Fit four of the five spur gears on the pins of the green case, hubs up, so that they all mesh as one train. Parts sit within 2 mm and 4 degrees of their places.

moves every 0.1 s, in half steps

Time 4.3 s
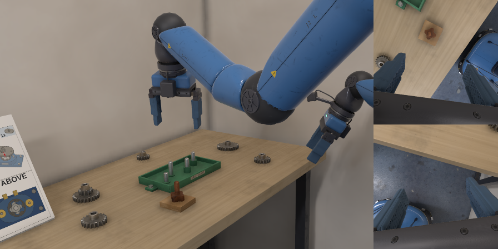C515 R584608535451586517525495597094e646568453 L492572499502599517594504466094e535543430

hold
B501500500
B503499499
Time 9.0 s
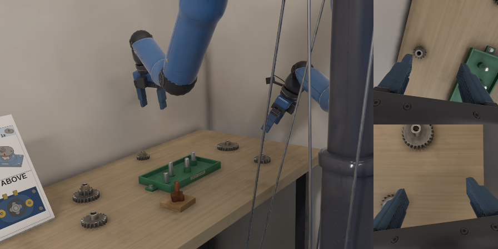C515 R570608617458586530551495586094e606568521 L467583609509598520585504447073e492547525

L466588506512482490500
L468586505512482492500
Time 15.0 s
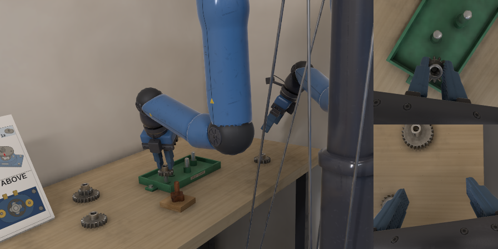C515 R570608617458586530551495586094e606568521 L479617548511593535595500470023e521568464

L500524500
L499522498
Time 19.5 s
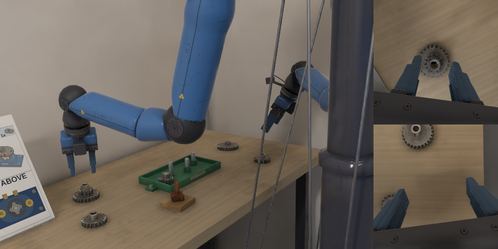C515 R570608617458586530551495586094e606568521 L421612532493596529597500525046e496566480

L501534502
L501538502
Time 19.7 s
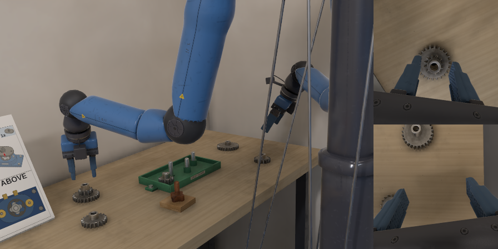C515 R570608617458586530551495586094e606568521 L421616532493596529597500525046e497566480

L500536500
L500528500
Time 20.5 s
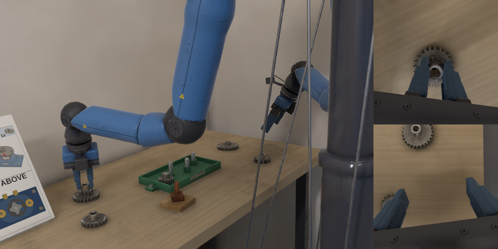C515 R570608617458586530551495586094e606568521 L421623532493596529597500524023e497566480

hold
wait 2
L502490499
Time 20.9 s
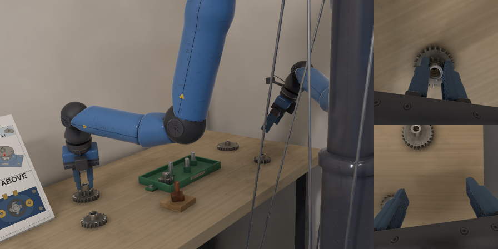C515 R570608617458586530551495586094e606568521 L421623532493596529597499524024e497566480

L504476501500502500500
L510454507501504502500
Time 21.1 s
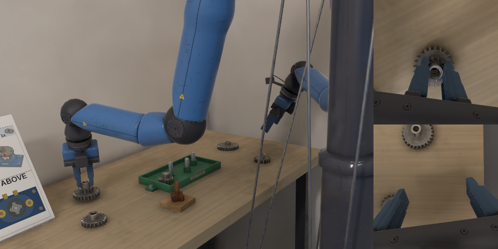C515 R570608617458586530551495586094e606568521 L421620532494596529597500523024e497566480

L527440513501506502500
L550436523500508500500
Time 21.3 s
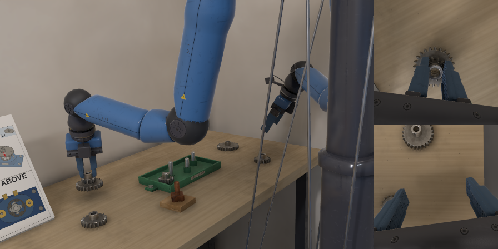C515 R570608617458586530551495586094e606568521 L424615533493596529598500521024e498566480

L570444532500508500500
L580458539500508500500
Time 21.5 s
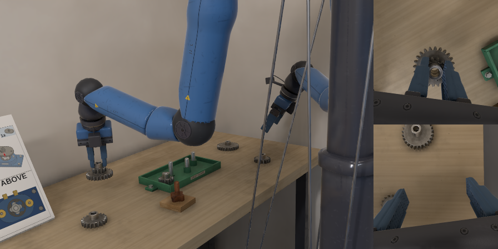C515 R570608617458586530551495586094e606568521 L433607538494596529598500518024e502567479

L588472543500510500500
L590482545502510499500
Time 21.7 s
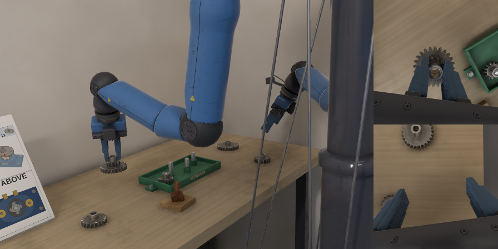C515 R570608617458586530551495586094e606568521 L443605543495596529599501514024e506568478

L588488543502510499500
L589492543500510500500
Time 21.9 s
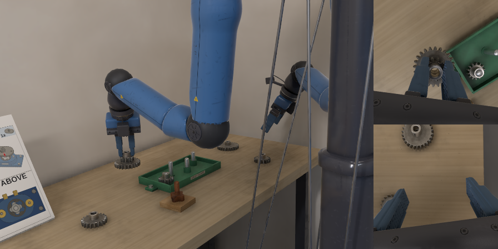C515 R570608617458586530551495586094e606568521 L453604548497596529599501510024e510568477

L590496545500508500500
L590496545502508499500
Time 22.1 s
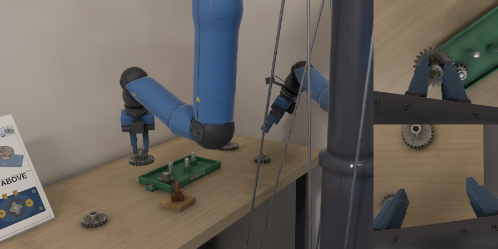C515 R570608617458586530551495586094e606568521 L463604553497596529600501507024e512568475

L588498543501510498500
L578498540499508498500
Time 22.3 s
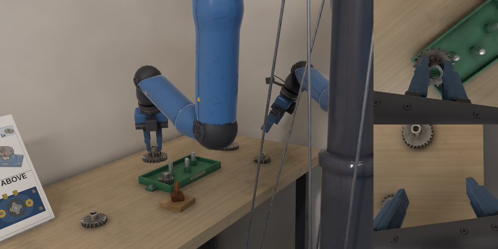C515 R570608617458586530551495586094e606568521 L473604557499596529600500503024e514568474

L566498533500506500500
L546496522502506499500
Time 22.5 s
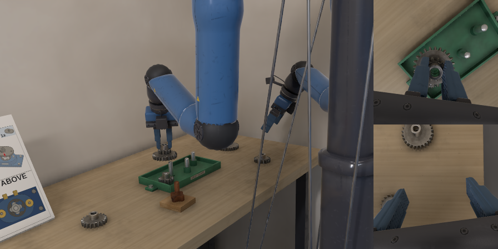C515 R570608617458586530551495586094e606568521 L479604561499596529600500501024e514568474

L529496513
L512496507
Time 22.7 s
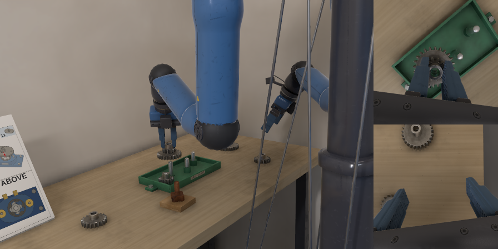C515 R570608617458586530551495586094e606568521 L481604562500595530600500500024e514568474

L502498501
hold
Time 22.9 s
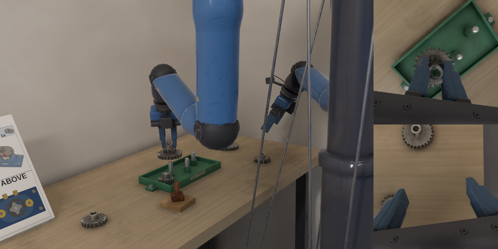C515 R570608617458586530551495586094e606568521 L482604562500595530600500500024e514568474

hold
L501504498
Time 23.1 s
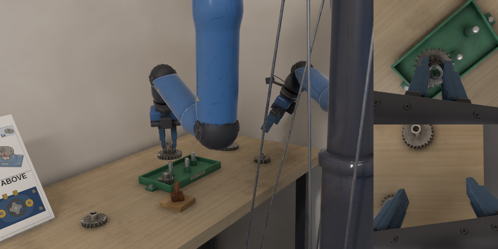C515 R570608617458586530551495586094e606568521 L482604562500595530600500500024e514568474

L501512498
L499518498
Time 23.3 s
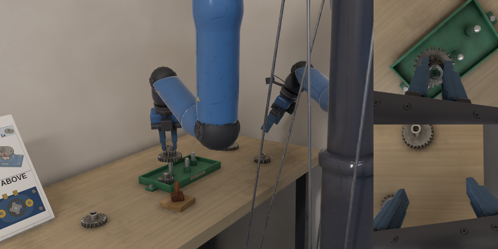C515 R570608617458586530551495586094e606568521 L482607562500595530600500500024e515568474

L500520500
L500524500
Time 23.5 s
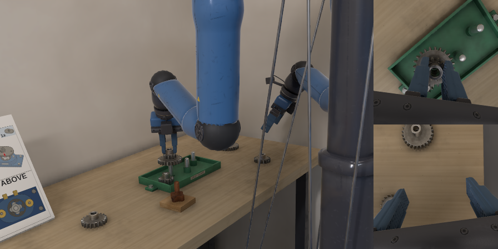C515 R570608617458586530551495586094e606568521 L482609562500595530600500500024e515568473

L501524498
L499524498
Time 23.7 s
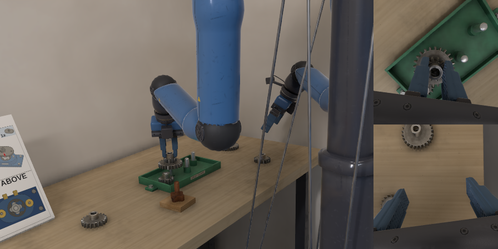C515 R570608617458586530551495586094e606568521 L482613562500595530600500500024e515568473

L499522498
L499522498
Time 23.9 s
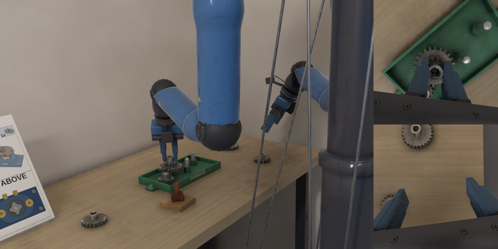C515 R570608617458586530551495586094e606568521 L482615562500595530600499500024e515568472

L499524498
L499518498
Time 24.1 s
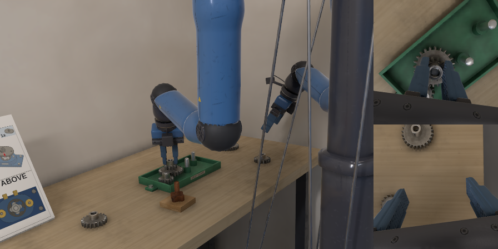C515 R570608617458586530551495586094e606568521 L482619562500595530600500500024e515568472

L499508498
L499502498
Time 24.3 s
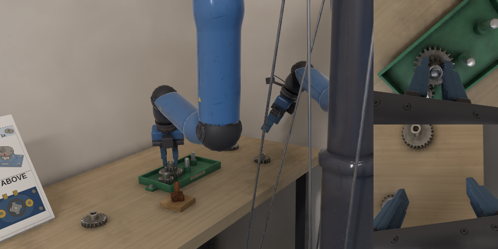C515 R570608617458586530551495586094e606568521 L482619562500595530600500500024e516568472

hold
hold
L499500498498502501514
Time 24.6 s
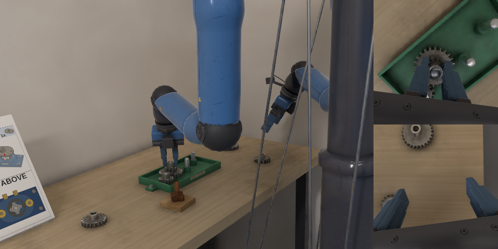C515 R570608617458586530551495586094e606568521 L482619562500595530600500500024e515568472

hold
L499500498500500500500
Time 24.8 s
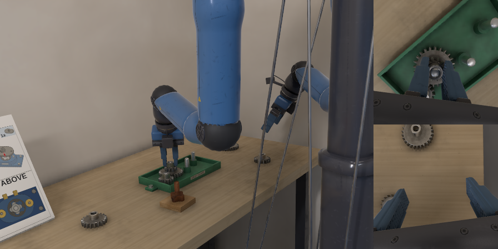C515 R570608617458586530551495586094e606568521 L482619562500596529600500500027e515568472

hold
hold
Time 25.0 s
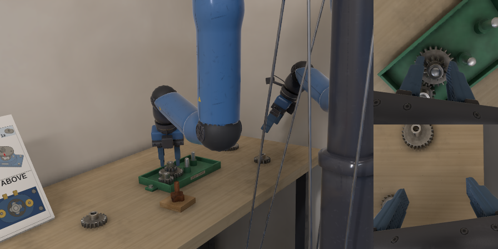C515 R570608617458586530551495586094e606568521 L482619562500596529600500500038e515568472

hold
R496500501500500500460 L500494500
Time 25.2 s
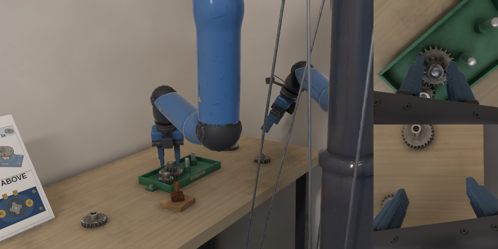C515 R570608617458586530551495586094e606568521 L482619562500596529600500500038e515568472

R487502506498500499460 L500482500500498500500
R470506511494500495460 L500460500500494500500
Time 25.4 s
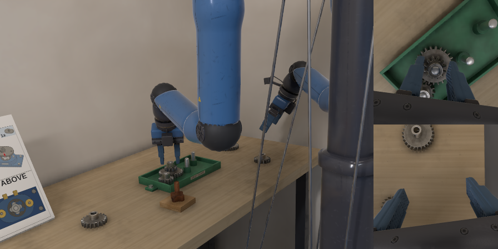C515 R568608618459586529551496586094e606568522 L482617562500596529600500501038e515568472

R449512519493500492500 L499436498500492500500
R433516526491500490500 L494416493500492500500
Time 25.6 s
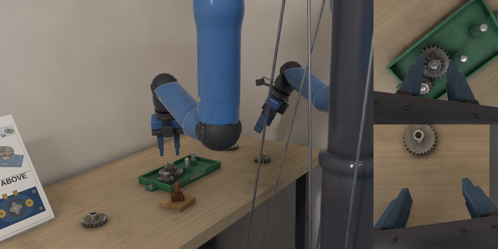C515 R561610620462589526551496586074e606568527 L482608561499595530600500504038e515568473

R420518532488500489464 L486404487500490500500
R418516532488498489500 L474412476498488501500
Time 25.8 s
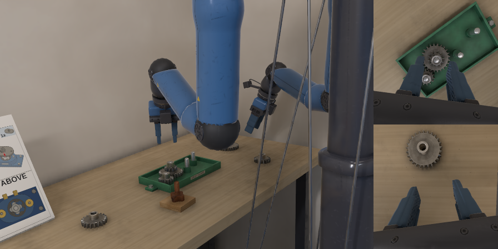C515 R552612624466591522550498586054e604568535 L480597559497595530600500508038e515568474

R427514528490498488500 L462436463498490501500
R445510520491500492500 L461462459500492500500
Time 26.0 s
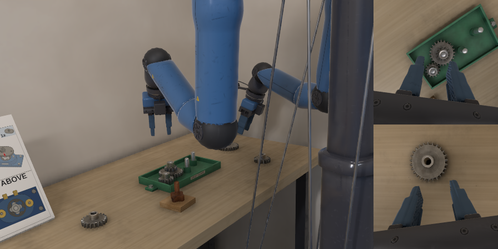C515 R544614627470594518550499587046e599568543 L475591555496595529599500512038e514568475

R464504513494500495500 L472484467
R481502506 L484496480500498500500
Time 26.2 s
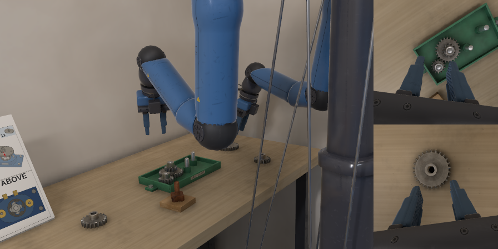C515 R541614628471594516550500587046e596567548 L472590552496595530599500513038e514568474

hold
R502500499500500500500
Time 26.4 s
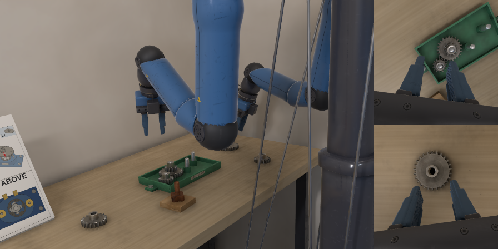C515 R541614628471594516550500587046e596567548 L472590551496595530599500514038e514568474

hold
hold
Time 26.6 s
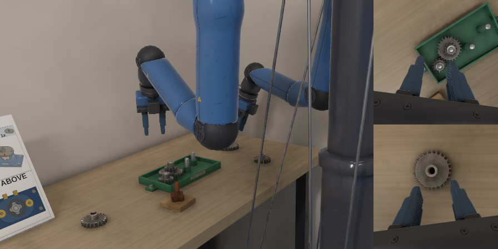C515 R541614628471594516550500587046e596567548 L472590552496595530599500514038e514568474

hold
R494500502
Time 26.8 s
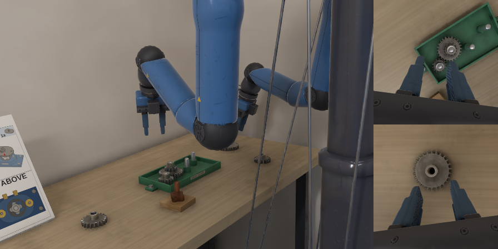C515 R541614628471594516550500587046e596567548 L472590552496595529599500514038e514568474

R490504503
R481510507
